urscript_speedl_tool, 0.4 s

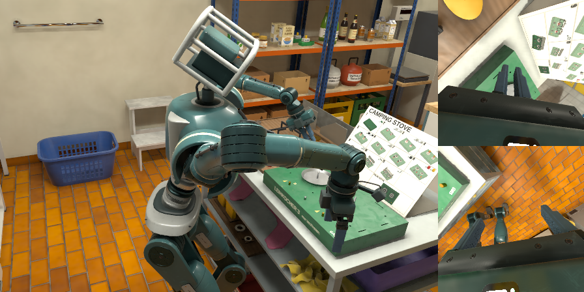R 315 626 782, 0 100 0, -9 0 -100, 110. L 416 699 1470, 51 83 -23, 75 -56 -34, 12. Base. Camera 1662, 2 45 89, 100 -4 0

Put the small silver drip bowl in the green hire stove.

speedl(in_tool([0.000, 0.000, 0.000, 0.00, 0.00, 0.00]), a=5) # right
rq_move(0) # right
speedl(in_tool([0.166, -0.004, -0.003, 0.02, 0.39, -0.56]), a=5) # left
rq_move(226) # left
set_base([0.000, 0.000, 0.000])
